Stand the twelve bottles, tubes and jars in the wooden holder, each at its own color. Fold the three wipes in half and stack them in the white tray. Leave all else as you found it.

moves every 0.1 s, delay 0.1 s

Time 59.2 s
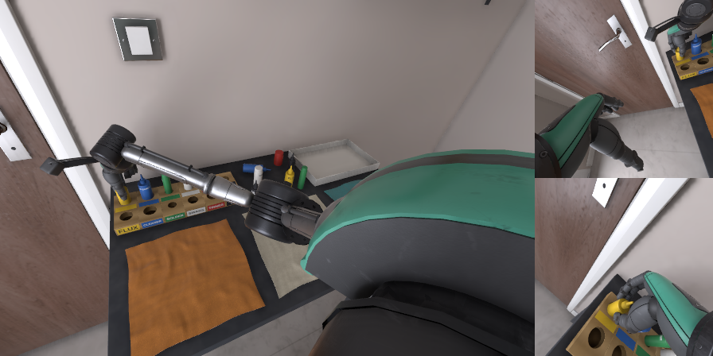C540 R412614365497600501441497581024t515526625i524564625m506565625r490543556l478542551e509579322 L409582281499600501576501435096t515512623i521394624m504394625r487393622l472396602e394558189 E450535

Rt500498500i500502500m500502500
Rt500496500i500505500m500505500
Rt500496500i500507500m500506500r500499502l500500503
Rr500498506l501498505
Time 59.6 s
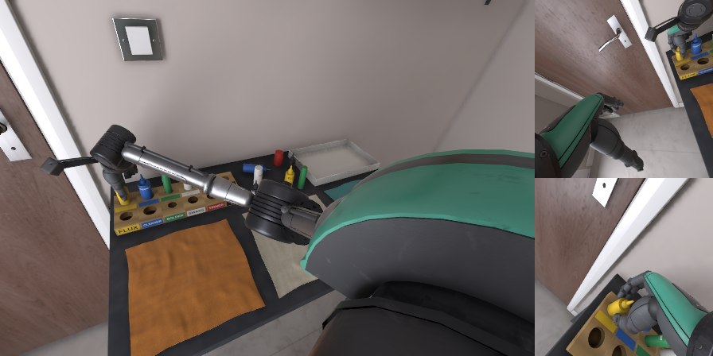C540 R412614365497600501441497581030t514523625i524567625m506569625r490543556l478542551e510579322 L409582281499600501576501435096t515512623i521394624m504394625r487393622l472396602e394558189 E450535

Rr500498504l501497505
Rr500498506l501498504
Rt501500500r500499505l500500503
Rl500500502
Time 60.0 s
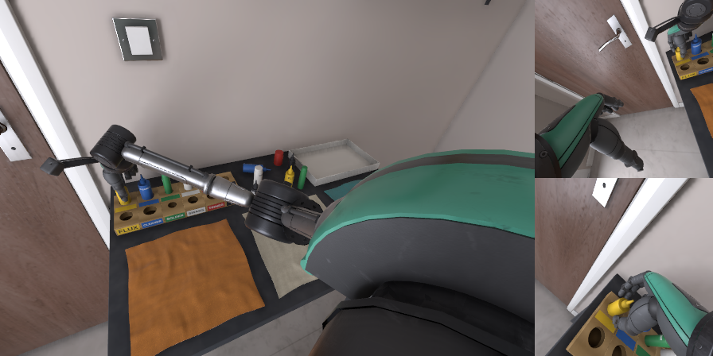C540 R412614365497600501441497581036t515521625i524572625m506572625r490540564l479539557e510579322 L409582281499600501576501435096t515512623i521394624m504394625r487393622l472396602e394558189 E450535

Rl500500502
Rr500500501
R500499499
R500496499
R500491500
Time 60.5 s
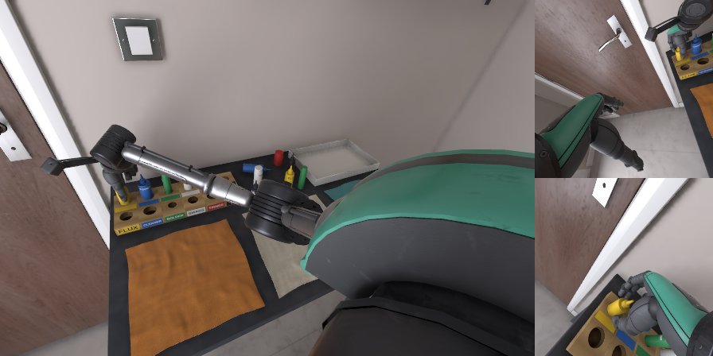C540 R412614364497600501441497581036t515521625i524572625m506572625r490540566l478539559e510579322 L409582281499600501576501435096t515512623i521394624m504394625r487393622l472396602e394558189 E450535

R500482500
R500474500
R500468500
R500465500
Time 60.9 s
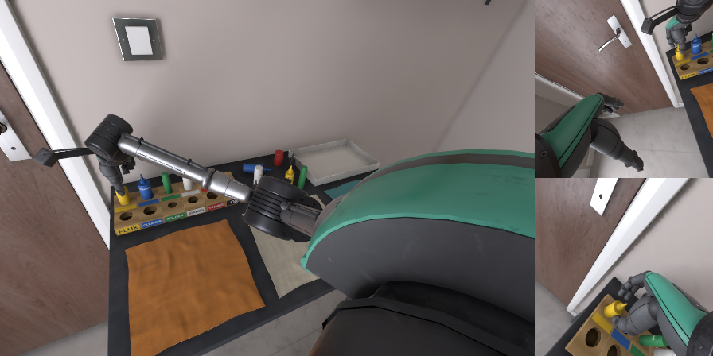C540 R412603364497600501441497581036t515521625i524572625m506572625r490540566l478539559e508576323 L409582281499600501576501435096t515512623i521394624m504394625r487393622l472396602e394558189 E450535

R504466501
R508468503500501500500
R517477506
R526487509499502500500
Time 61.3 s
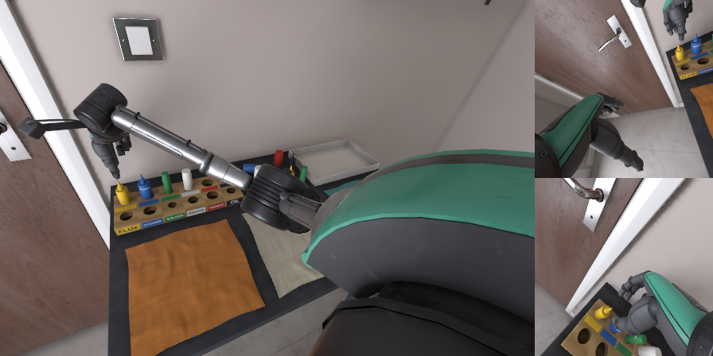C539 R415591366496600501442497581036t515521625i524572625m506572625r490540566l478539559e509573326 L409582281499600501576501435096t515512623i521394624m504394625r487393622l472396602e394558189 E450535

R532496511499502499500
R533499511500502499500
R533500511500502500500
R532500511499502500500e529500507
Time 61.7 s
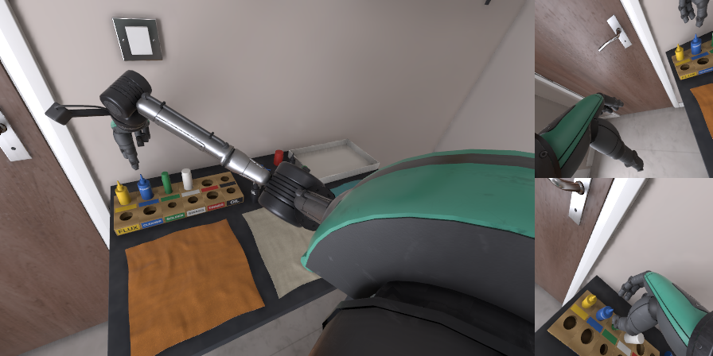C540 R427590370497600501444498583036t515521625i524572625m506572625r490540566l478539559e520575328 L409582281499600501576501435096t515512623i521394624m504394625r487393622l472396602e394558189 E450535

R532499511499502499500
R533499511
R533499511500502499500
R533500511
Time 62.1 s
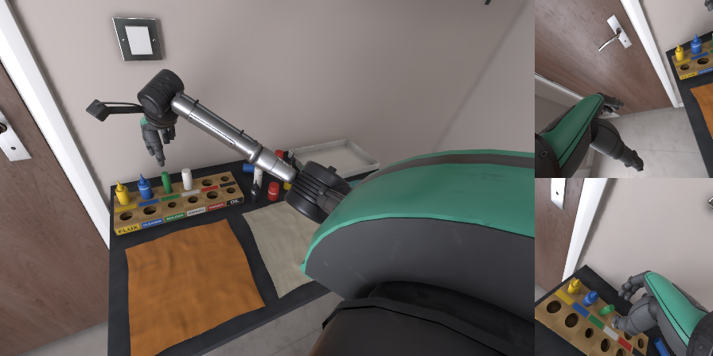C540 R441590374498600500446498584036t515521625i524572625m506572625r490540566l478539559e533574330 L409582281499600501576501435096t515512623i521394624m504394625r487393622l472396602e394558189 E450535

R533500510500502500500
R533500511499502500500
R532499511499502499500
R532499511500502499500
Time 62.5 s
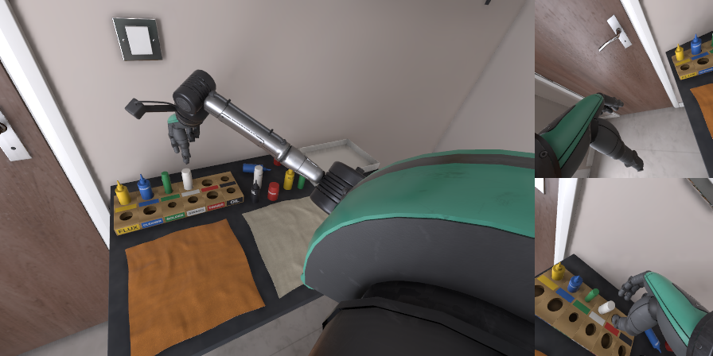C540 R456590379498600500449499586036t515521625i524572625m506572625r490540566l478539559e544573330 L409582281499600501576501435096t515512623i521394624m504394625r487393622l472396602e394558189 E450535

R533500511500502499500
R533500511500502500500
R533499511500502500500
R533499511499502499500
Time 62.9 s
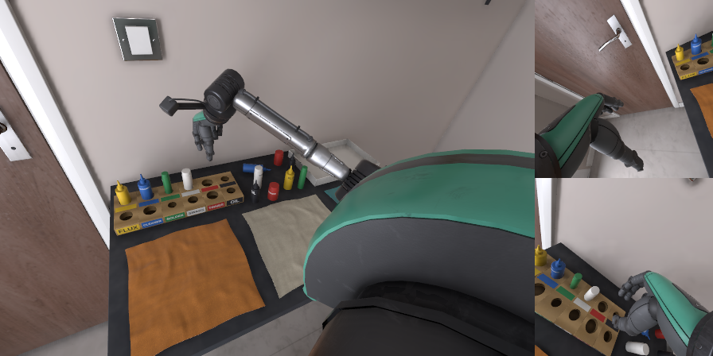C540 R470590384498600500451499587036t515521625i524572625m506572625r490540566l478539559e556570329 L409582281499600501576501435096t515512623i521394624m504394625r487393622l472396602e394558189 E450535

R533499511499502499500
R533500511500502499500
R532500510500502500500
R532499510500502500500
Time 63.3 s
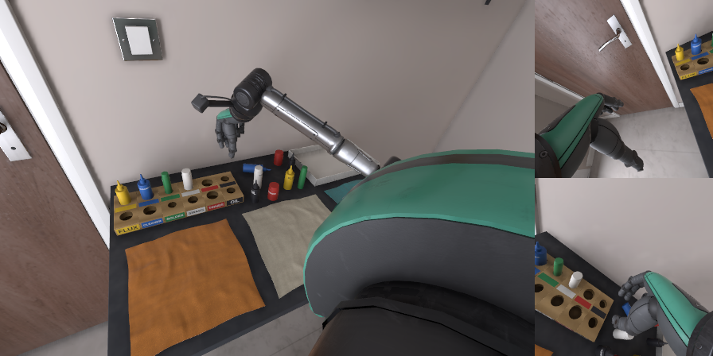C540 R482590388499600500453500588036t515521625i524572625m506572625r490540566l478539559e567566327 L409582281499600501576501435096t515512623i521394624m504394625r487393622l472396602e394558189 E450535

R533500511500502499500
R533501511500502499500
R529509509
R523518507500501499500
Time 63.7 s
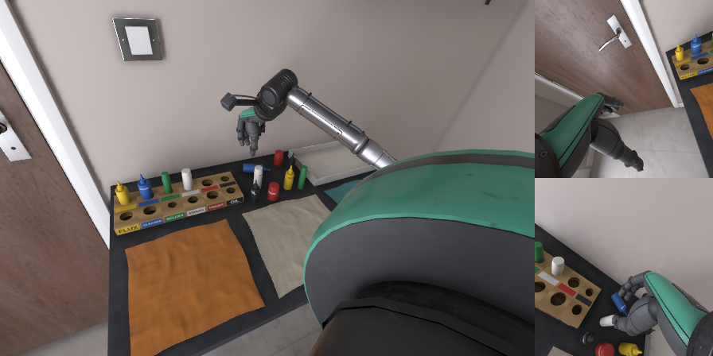C540 R496590393499600500456500590036t515521625i524572625m506572625r490540566l478539559e574566322 L409582281499600501576501435096t515512623i521394624m504394625r487393622l472396602e394558189 E450535

R514526504
R505529502
R501525500
R500516500
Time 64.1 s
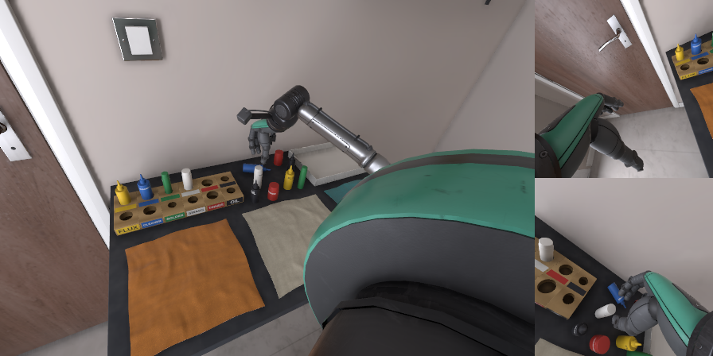C540 R501601394500600500456500590036t515521625i524572625m506572625r490540566l478539559e575571318 L409582281499600501576501435096t515512623i521394624m504394625r487393622l472396602e394558189 E450535

R500508499
hold
hold
hold
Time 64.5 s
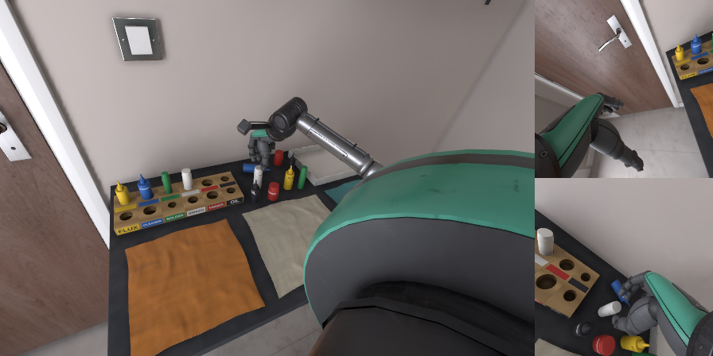C540 R501604394500600500456500590036t515521625i524572625m506572625r490540566l478539559e575572318 L409582281499600501576501435096t515512623i521394624m504394625r487393622l472396602e394558189 E450535

hold
R499502501
R499506502
R500510502499501501500
R500513501
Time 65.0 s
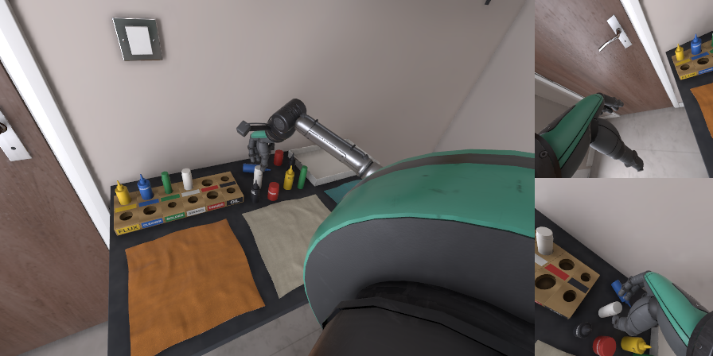C540 R501607395499600499457501590036t515521625i524572625m506572625r490540566l478539559e575572318 L409582281499600501576501435096t515512623i521394624m504394625r487393622l472396602e394558189 E450535

R500515500500500500500
R500514499
R500512499
R500508500
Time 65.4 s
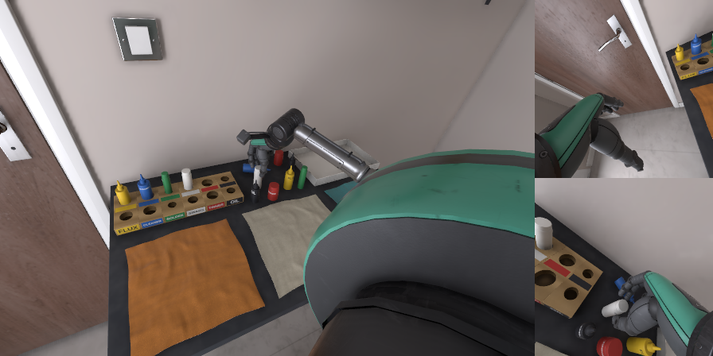C540 R501613395500600499457501590036t515521625i524572625m506572625r490540566l478539559e574574317 L409582281499600501576501435096t515512623i521394624m504394625r487393622l472396602e394558189 E450535

R500504500
R500501500
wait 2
Rt500506500i500496500m500495500
hold
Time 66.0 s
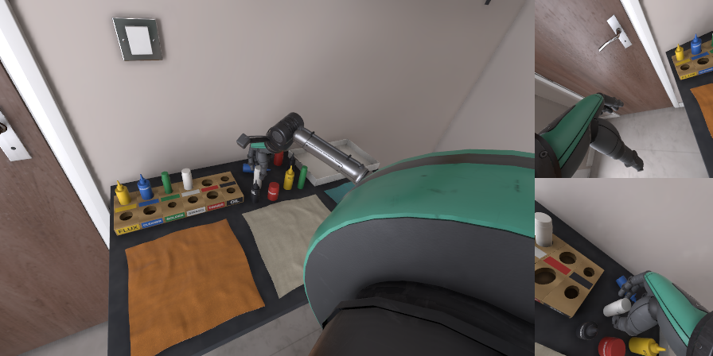C540 R501613395500600499457500590036t515521625i524572625m506572625r490540566l478539559e574575316 L409582281499600501576501435096t515512623i521394624m504394625r487393622l472396602e394558189 E450535

Rt500506500i500496500m500495500
Rt500505500i500496500m500495500
Rt500505500i500496500m500495500
Rt500505500i500496500m500495500
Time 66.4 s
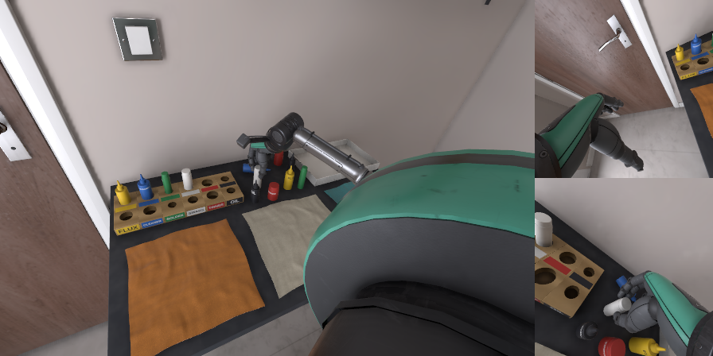C540 R501613395500600499457500590023t515528625i524566625m506565625r490540566l478539559e574575316 L409582281499600501576501435096t515512623i521394624m504394625r487393622l472396602e394558189 E450535

Rt500500499i500496501m500500499
Rt500503499i500501500m500499499
Rt500508498i499499499m500497499
Rt501512497i499497498m500494498r500500497l501500498
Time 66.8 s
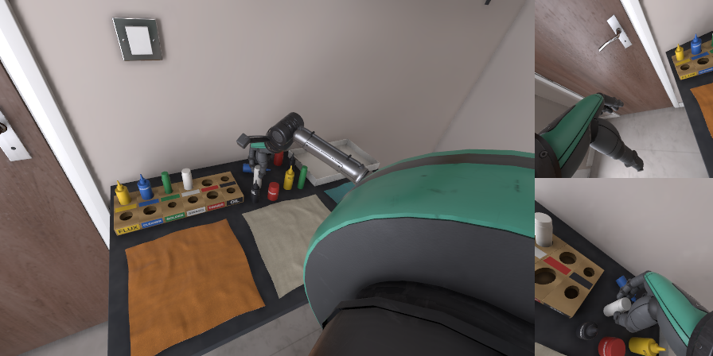C540 R501613395500600499457500590022t515528625i524565626m506565625r490540566l478539559e574575316 L409582281499600501576501435096t515512623i521394624m504394625r487393622l472396602e394558189 E450535

Rt500510498
Rr500500497l501500497
Rr500500497
Rl500500498
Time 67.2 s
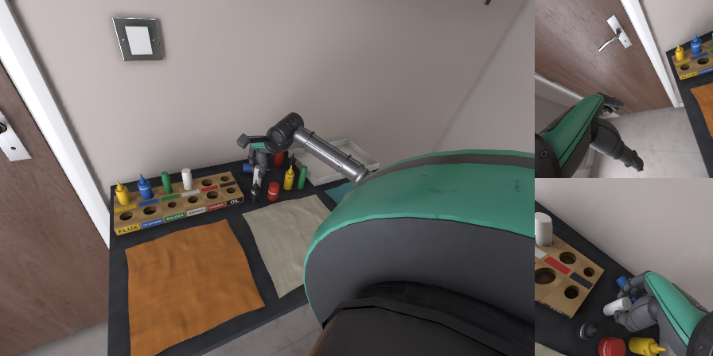C540 R501613395500600499457500590020t515530625i524564625m507564625r490540563l479539557e574575316 L409582281499600501576501435096t515512623i521394624m504394625r487393622l472396602e394558189 E450535

Rr500500497l500500498
R500497500
R500493500r500501497l500501498
R500486500
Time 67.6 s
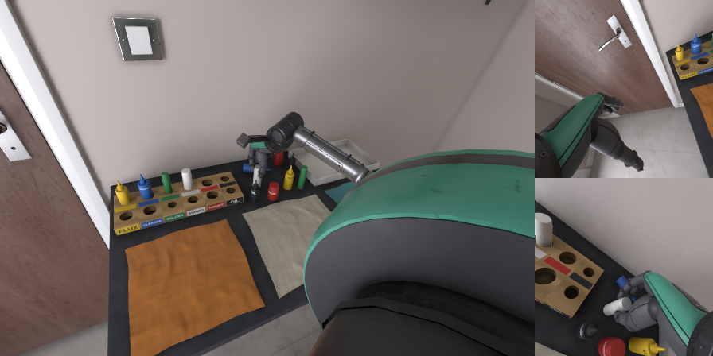C540 R501612395500600499457500590020t515530625i524564625m507564625r490540559l479540554e574574317 L409582281499600501576501435096t515512623i521394624m504394625r487393622l472396602e394558189 E450535

R500477500r500501498l500501498
R500470500
R500467500r500501498l500501498
R500467500
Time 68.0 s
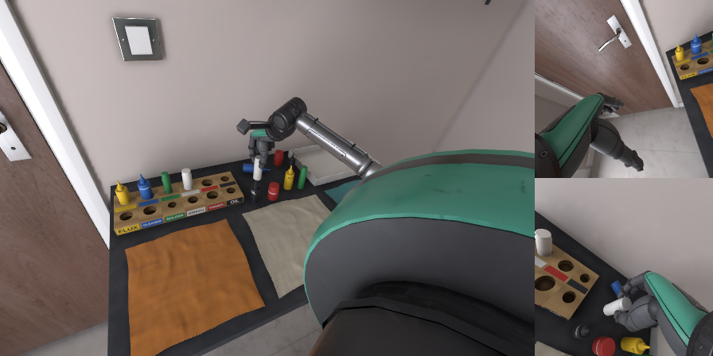C540 R501601395500600500457500590020t515530625i524564625m507564625r490541557l478541552e575571319 L409582281499600501576501435096t515512623i521394624m504394625r487393622l472396602e394558189 E450535

R500466500
R496468498500502500500e499484510
R490471494500506500500
R483479490500509500500
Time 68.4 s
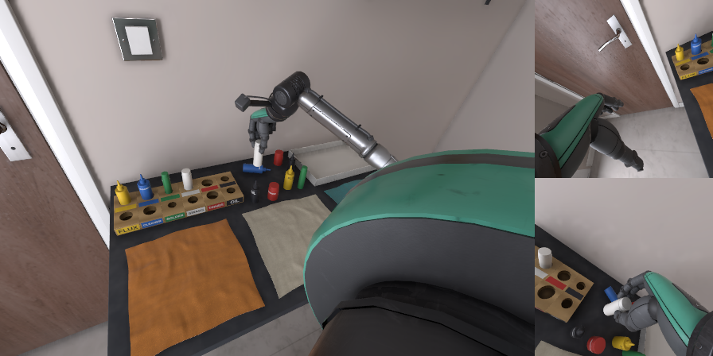C540 R498587393500600500462500592020t515530625i524564625m507564625r490542556l478542551e574565323 L409582281499600501576501435096t515512623i521394624m504394625r487393622l472396602e394558189 E450535

R476490486500512499500
R472497485500515499500t501510497i499496499r499501500
R471499484500516500500t501512497i499495499m499493498
R471500484500515500500
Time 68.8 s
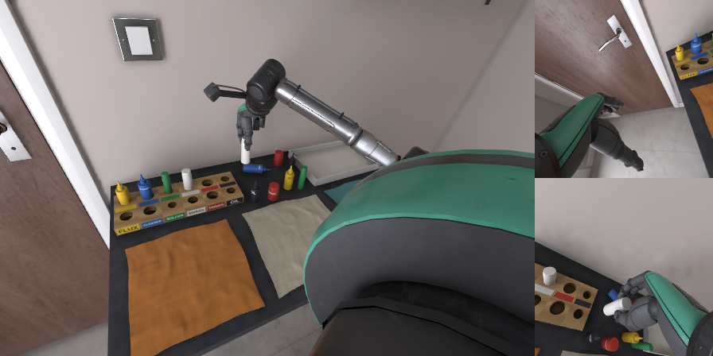C540 R488585388500600500480500598019t515530625i524565625m506564625r490542556l478542551e567562328 L409582281499600501576501436096t515512623i521394624m504394625r487393622l472396602e394558189 E450535

R471500484500515500500
R470500483500515500500
R470500483500515499500
R470500483501515499500
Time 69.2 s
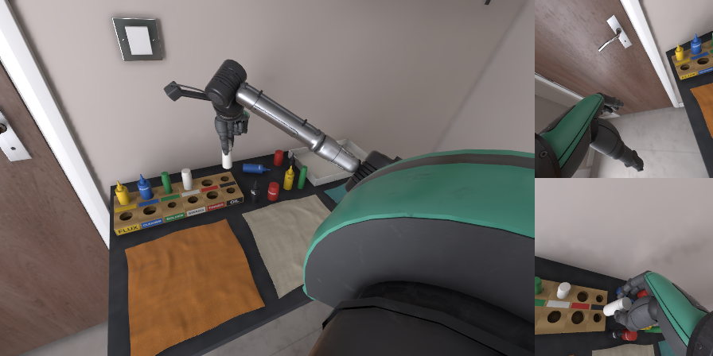C540 R476586381501600499502501600019t515530625i523564625m506564626r490543556l478542551e551569332 L409582281499600501576501436096t515512623i521394624m504394625r487393622l472396602e394558189 E450535

R471500484501515499500
R472499484500514499500
R472499484500513500500e471484509
R475501486501513500500e483463517
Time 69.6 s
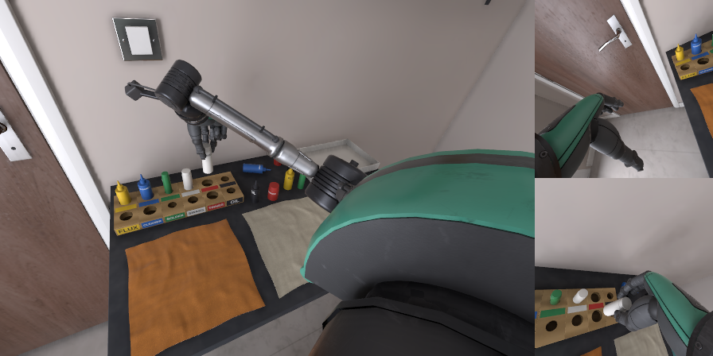C540 R463585374501600500522500598019t515530625i523564625m506564626r490543556l478542551e535569333 L409582281499600501576501435096t515512623i521394624m504394625r487393622l472396602e394558189 E450535

R480507489501513499500e486462515
R482515490500511500500e483476508
R488524493499507500500e489493502
R495530497499503500500e497505498
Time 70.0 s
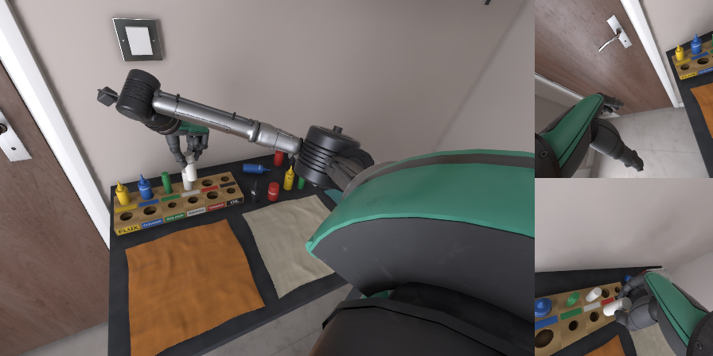C540 R456593370503600500538499593019t515530625i523564625m506564626r490543556l478542551e529558337 L409582281499600501576501436096t515512623i521394624m504394625r487393622l472396602e394558189 E450535

R499531499
R500528499
R501521499
R501513499
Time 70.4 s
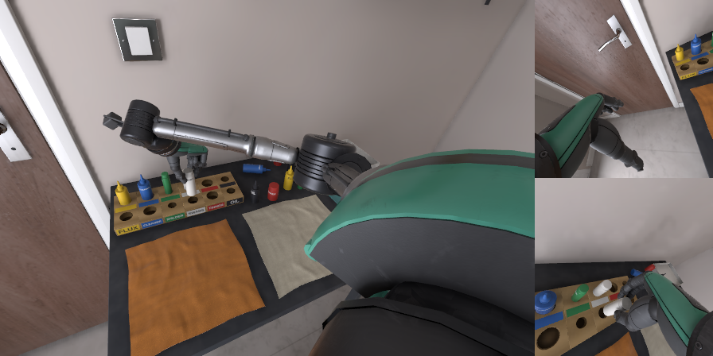C540 R455603369502600500538499593019t515530625i523564625m506564626r490543556l478542551e529563336 L409582281499600501576501435096t515512623i521394624m504394625r487393622l472396602e394558189 E450535

R500505500
Rt500512497
hold
hold
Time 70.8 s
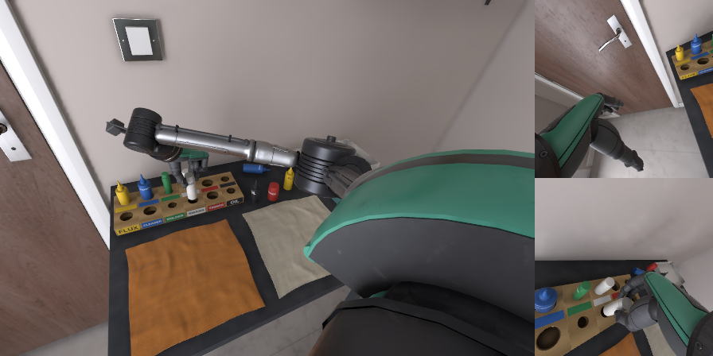C539 R455605369502600500538499593019t515530625i523564625m506564626r490543556l478542551e530563336 L409582281499600501576501435096t515512623i521394624m504394625r487393622l472396602e394558189 E450535

hold
hold
R501501499500501501500
R501502499
R501504499500500501500
